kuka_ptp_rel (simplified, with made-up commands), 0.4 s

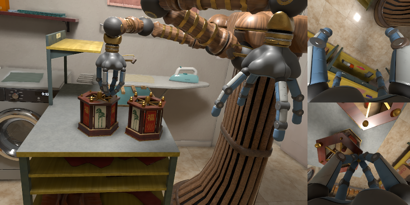R joints 1 99 -93 79 98 -88 4, 656 197 221, 1 0 -100, 26 96 1, 10, tips 0 -15 178, 14 0 178, 0 15 178, -15 0 178. L joints 10 110 75 126 -115 -90 -49, 202 656 340, 0 0 -100, 0 -100 0, 195, tips 0 110 179, 110 0 179, 0 -110 179, -110 0 179. Torso joints 328. Base. Camera 511 1218 544, -6 -94 -33, -99 2 10

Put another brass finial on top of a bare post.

R: PTP_REL {A1 -0.12, A2 -0.18, A3 -0.08, A4 -0.13, A5 -0.17, A6 0.06, A7 -0.02}
R: GRIP(0.0)
R: SET_thumb({thumb_x 0.0, thumb_y -2.8, thumb_z 1.1})
R: SET_index({index_x 4.9, index_y -0.2, index_z 2.8})
R: SET_middle({middle_x 0.1, middle_y 4.6, middle_z 2.9})
R: SET_ring({ring_x -3.7, ring_y -0.1, ring_z 2.7})
L: PTP_REL {A1 0.09, A2 -0.01, A3 0.09, A4 -0.09, A5 0.04, A6 0.00, A7 0.02}
